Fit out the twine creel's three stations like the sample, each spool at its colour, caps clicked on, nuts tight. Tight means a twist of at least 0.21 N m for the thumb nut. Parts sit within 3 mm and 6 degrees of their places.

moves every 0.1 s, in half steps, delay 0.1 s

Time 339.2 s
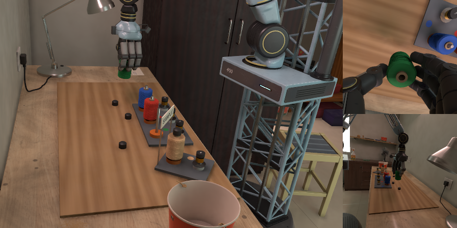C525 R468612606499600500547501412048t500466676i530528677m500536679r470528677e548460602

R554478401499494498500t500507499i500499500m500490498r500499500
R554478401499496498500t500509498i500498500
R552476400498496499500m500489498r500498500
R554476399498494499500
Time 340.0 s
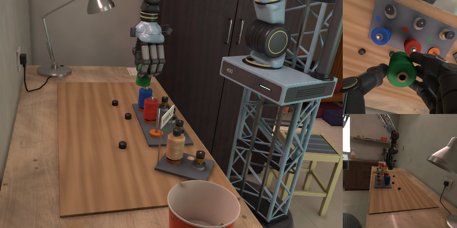C525 R489603564500600500553500415047t500466676i530527677m500537679r470528677e568453592

R554486401t500502499i500502500
R553498402498496499500
R548514407499496498500t500506499i500499500m500491498r500499500
R536532429t500509498i500498500m500490498r500498500e490512462
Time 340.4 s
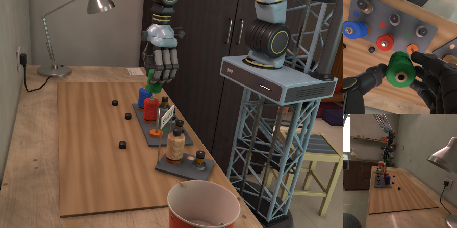C525 R500601543499600500556501417048t500465676i530529678m500536679r470529677e573452588

R525546455498498499500e483514462
R512542478t500509498i500498500
R505530495t500508499
R500514500t500506499i500500499m500491499
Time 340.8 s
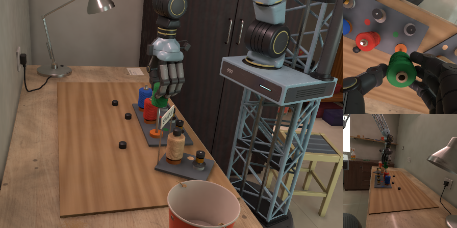C525 R504610534500600500557500418047t500466676i530527677m500536679r470527677e569455580

Rt500505499i500501500r500501500
R500500500t500504499i500502500m500492498r500502500
Rt500503499m500492498
Rt500502499i500502500m500493498r500502500
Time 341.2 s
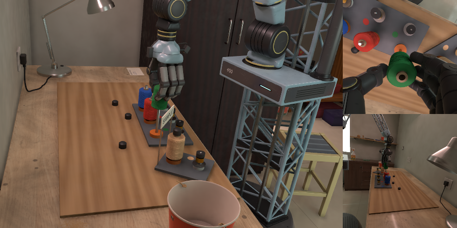C525 R505610534500600500557500418048t500466676i530528677m500536679r470529677e568455580

Rt500504499m500492498r500501500
R502496501t500507498i500499500m500491498r500499500
Rt500509498i500498500m500490498r500498500
R502500501r500497500
